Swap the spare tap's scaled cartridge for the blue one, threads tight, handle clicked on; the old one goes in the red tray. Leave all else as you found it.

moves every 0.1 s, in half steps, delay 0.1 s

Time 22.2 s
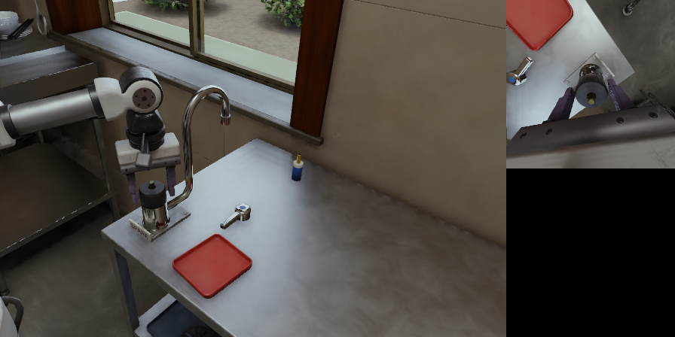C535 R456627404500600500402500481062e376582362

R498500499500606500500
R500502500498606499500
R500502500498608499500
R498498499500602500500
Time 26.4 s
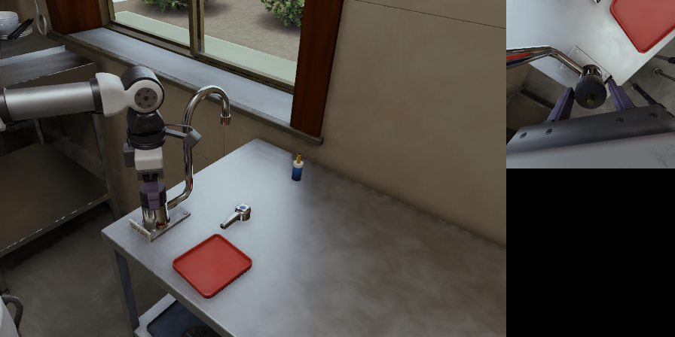C535 R456626404500600500503500400062e377573359

R500500500500608500500
R500500500500608500500
R498500499500608500500
R498502499498608499500
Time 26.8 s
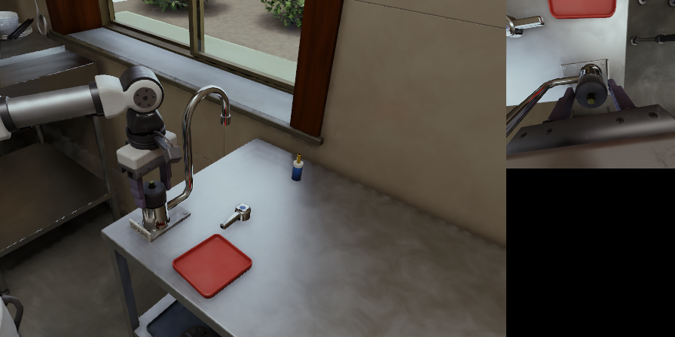C535 R456626404500600500430500429062e376579361

R500502500498606499500
R500500500500606500500e501516504
R498500499500608500500e501490498
R498500499500608500500
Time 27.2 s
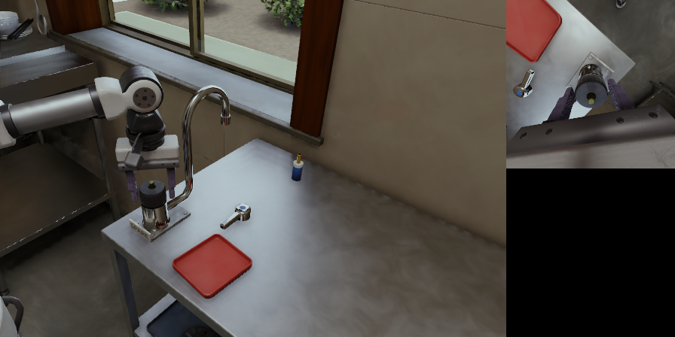C535 R455626404500600500401500510062e376582362

R498500499500608500500
R500500500498608499500
R500500500498600499500
R500500500501564498500
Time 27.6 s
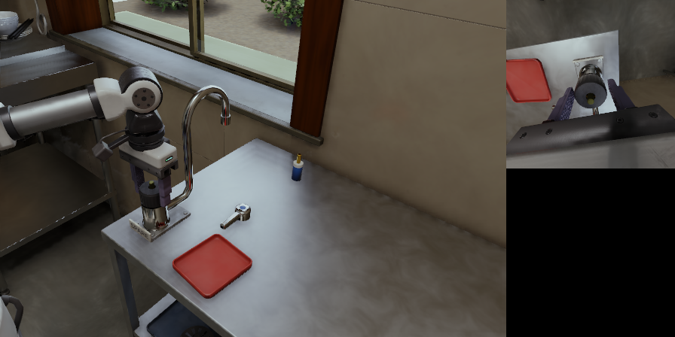C535 R455626404500600500436500577062e376585363

hold
hold
R500500500499500502460
R500500500499500502460
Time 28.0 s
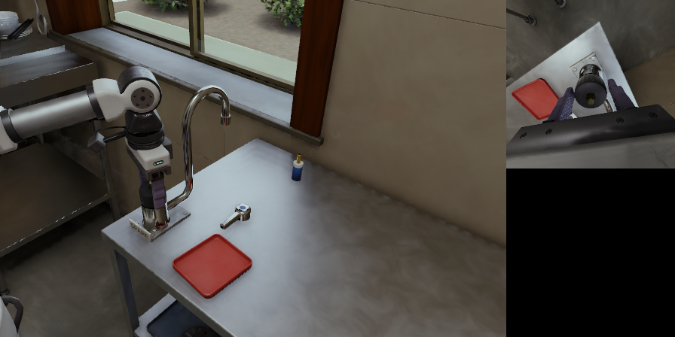C535 R455626404500600500445500583062e376586363

R500500500500500500460
hold
R500500500500500500460
R500500500500500500490
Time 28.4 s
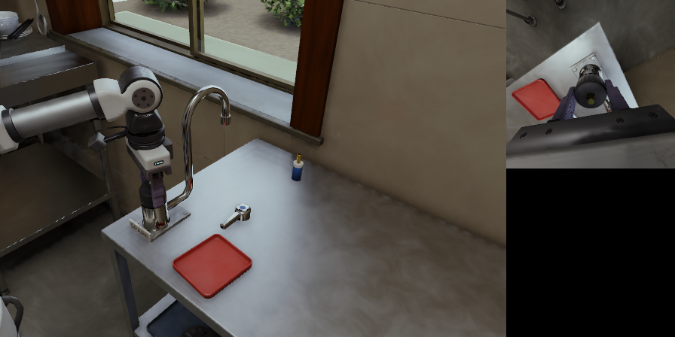C535 R455626404500600500445500584051e376586363

R500500500500492500490
R500500500500456500490
R500500500500416500500
R502500501500396500500
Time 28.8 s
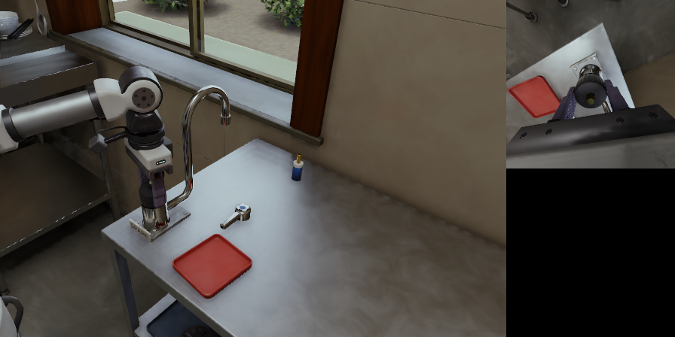C535 R455626404500600500428500569051e376584362

R502500501502392501500e498468491
R502500501502392501500
R501500502502392501500
R501500502501392502500
